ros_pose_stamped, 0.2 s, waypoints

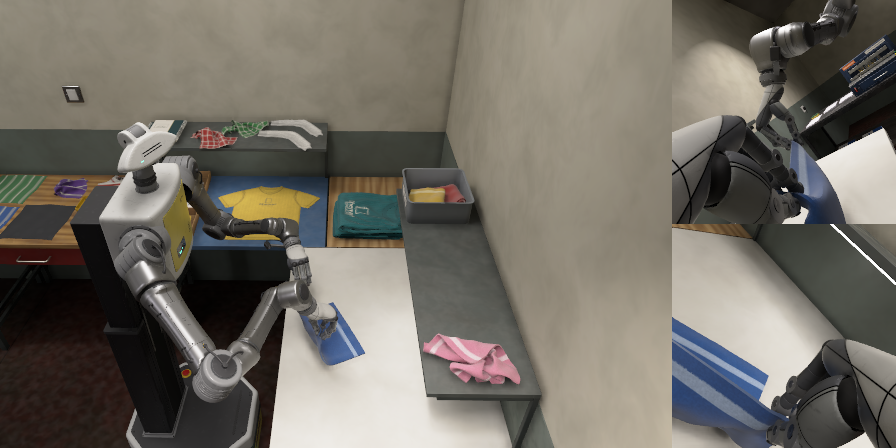R 572 -156 185, -10 -4 -99, 93 35 -11, 0, tips 17 41 135, 26 54 136, 4 53 136, -11 51 132. L 492 53 188, 21 -53 -82, -32 76 -57, 0, tips 18 -45 134, 28 -58 137, 7 -58 136, -11 -54 129. Base. Camera 633 -1286 1485, -1 80 -61, 100 1 0
right_pose: {position: {x: 0.5718, y: -0.1558, z: 0.1853}, orientation: {x: -0.569, y: -0.820, z: 0.044, w: 0.031}}
right_gripper: {position: 0.0000}
right_thumb: {thumb_x: 0.0170, thumb_y: 0.0414, thumb_z: 0.1348}
right_index: {index_x: 0.0258, index_y: 0.0538, index_z: 0.1356}
right_middle: {middle_x: 0.0039, middle_y: 0.0526, middle_z: 0.1360}
right_ring: {ring_x: -0.0113, ring_y: 0.0513, ring_z: 0.1315}
left_pose: {position: {x: 0.4919, y: 0.0530, z: 0.1884}, orientation: {x: -0.186, y: 0.936, z: -0.294, w: 0.056}}
left_gripper: {position: 0.0000}
left_thumb: {thumb_x: 0.0176, thumb_y: -0.0447, thumb_z: 0.1342}
left_index: {index_x: 0.0279, index_y: -0.0578, index_z: 0.1367}
left_middle: {middle_x: 0.0071, middle_y: -0.0578, middle_z: 0.1359}
left_ring: {ring_x: -0.0113, ring_y: -0.0538, ring_z: 0.1291}
base: {forward: 0.0000, left: 0.0000, turn_left: 0.000}

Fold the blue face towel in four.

right_pose: {position: {x: 0.5555, y: -0.1621, z: 0.1725}, orientation: {x: -0.569, y: -0.819, z: 0.065, w: 0.045}}
right_thumb: {thumb_x: 0.0212, thumb_y: 0.0755, thumb_z: 0.1182}
right_index: {index_x: 0.0196, index_y: 0.0340, index_z: 0.1262}
right_middle: {middle_x: 0.0054, middle_y: 0.0418, middle_z: 0.1298}
right_ring: {ring_x: -0.0113, ring_y: 0.0519, ring_z: 0.1312}
left_pose: {position: {x: 0.4760, y: 0.0467, z: 0.1755}, orientation: {x: -0.186, y: 0.936, z: -0.294, w: 0.055}}
left_thumb: {thumb_x: 0.0216, thumb_y: -0.0767, thumb_z: 0.1182}
left_index: {index_x: 0.0203, index_y: -0.0366, index_z: 0.1273}
left_middle: {middle_x: 0.0054, middle_y: -0.0477, middle_z: 0.1302}
left_ring: {ring_x: -0.0113, ring_y: -0.0536, ring_z: 0.1291}
base: {forward: -0.0001, left: -0.0001, turn_left: 0.000}
